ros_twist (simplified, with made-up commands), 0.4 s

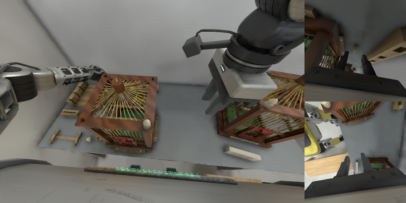R 269 -132 348, 0 -1 -100, 100 -2 0, 34. L 513 195 66, -2 -69 -73, 100 -3 -1, 40. Base. Head 4 55. Camera 112 5 565, 57 4 -82, 7 -100 0

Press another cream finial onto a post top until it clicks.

right_twist: {linear: {x: 0.000, y: 0.000, z: 0.000}, angular: {x: 0.00, y: 0.00, z: 0.00}}
right_gripper: {position: 0.034}
left_twist: {linear: {x: 0.004, y: -0.021, z: -0.031}, angular: {x: -0.06, y: -0.01, z: 0.00}}
left_gripper: {position: 0.040}
cmd_vel: {linear: {x: 0.000, y: 0.000}, angular: {z: 0.000}}
head: {pan: 0.00, tilt: 0.00}
